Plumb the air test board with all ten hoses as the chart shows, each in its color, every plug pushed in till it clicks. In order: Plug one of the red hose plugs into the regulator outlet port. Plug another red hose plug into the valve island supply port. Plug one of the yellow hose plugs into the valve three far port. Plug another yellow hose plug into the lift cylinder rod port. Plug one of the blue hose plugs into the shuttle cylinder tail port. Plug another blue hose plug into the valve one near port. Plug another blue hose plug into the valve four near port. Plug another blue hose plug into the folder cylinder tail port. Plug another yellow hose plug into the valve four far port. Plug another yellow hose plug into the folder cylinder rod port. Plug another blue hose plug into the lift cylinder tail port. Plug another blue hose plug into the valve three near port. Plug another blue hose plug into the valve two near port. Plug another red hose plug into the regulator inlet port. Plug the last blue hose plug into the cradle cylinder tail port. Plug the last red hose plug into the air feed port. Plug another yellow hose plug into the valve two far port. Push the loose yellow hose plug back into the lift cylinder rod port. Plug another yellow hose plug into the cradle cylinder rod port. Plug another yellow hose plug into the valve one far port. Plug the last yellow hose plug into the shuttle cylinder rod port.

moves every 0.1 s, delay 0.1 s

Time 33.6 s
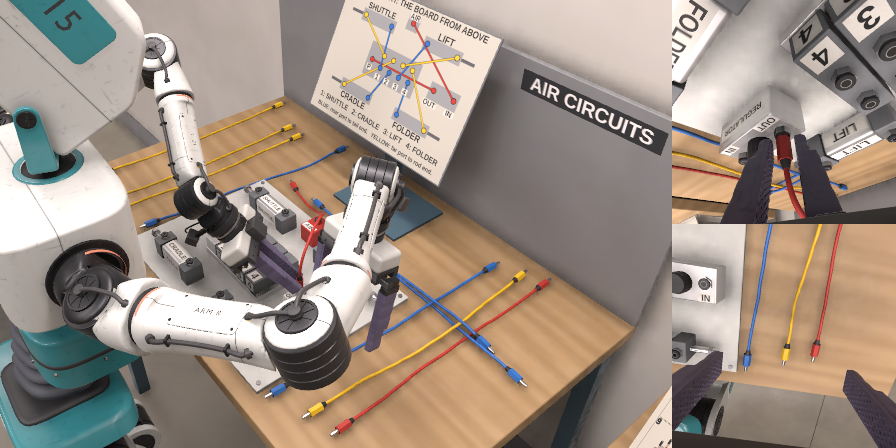C539 R508710439484598487563500423128e497648376 L486735487564577499502500600024e418649549

L477472507503503504500e482469506
L476476514506506508500
L477484519508509512500
L479492521510510514500
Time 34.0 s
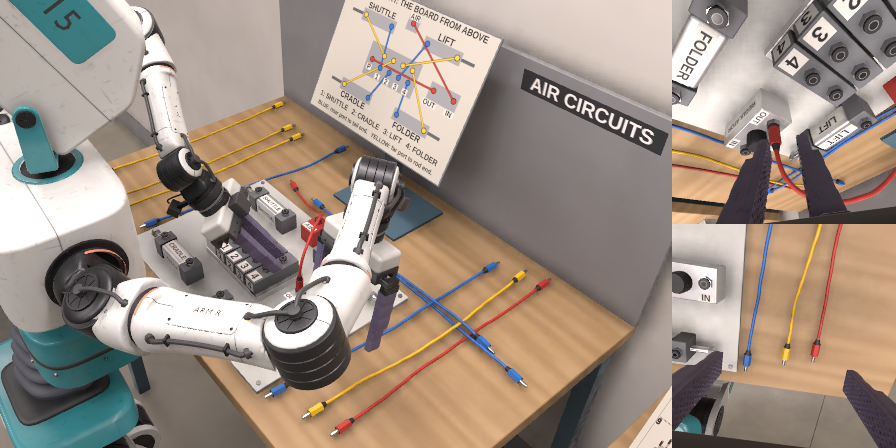C539 R508710439484598487563500423128e497648376 L476723491558581500508494599028e410637552

L483497523510510514500
L486499524510510513500
L489501526510510513500
L492503529510510514500
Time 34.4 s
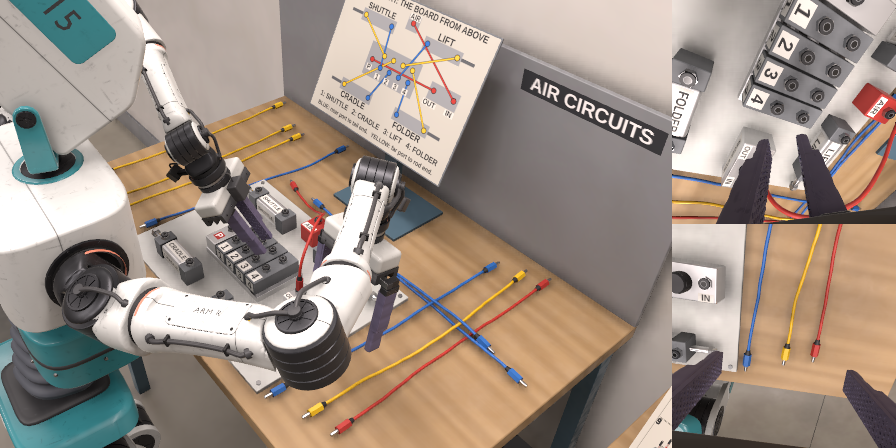C539 R508710439484598487563500423128e497648376 L469722501541591505526483595028e403630555

L495505530510509514500
L497506531510509513500e503502499
L500507532510510513500e505503498
L502507534510510513500e508506497
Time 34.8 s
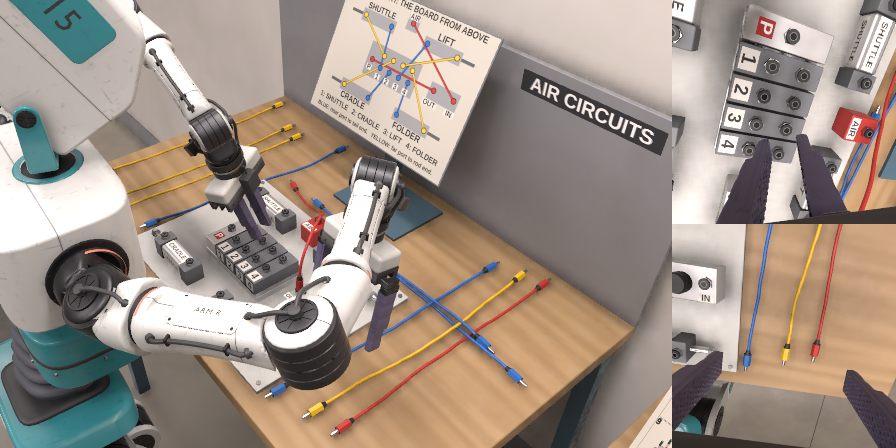C539 R508710439484598487563500423128e497648376 L467724515523596514544476587028e403630555

L504508535510510513500e510508496
L505509537510510513500e512509494
L506509538510510513500e514510493
L508509539510510513500e515511492
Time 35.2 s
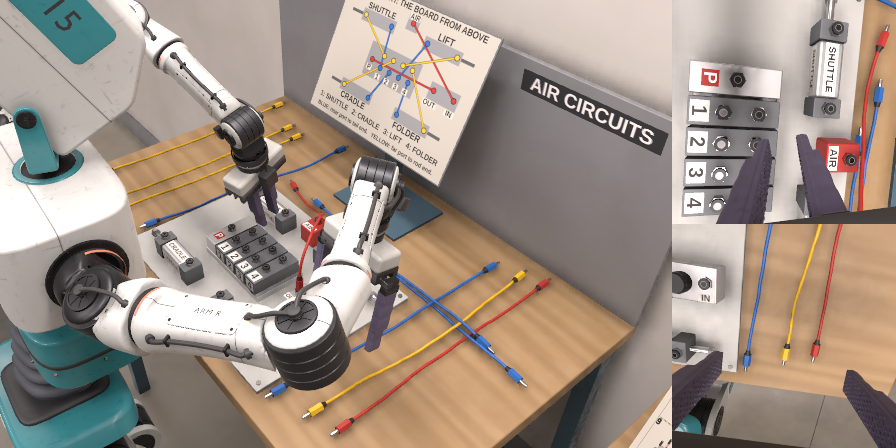C539 R508710439484598487563500423128e497648376 L469728531507596526561475575028e407634554

L508509540510510512500
L508509541511511512500
L509508543511511512500
L509508544510510512500
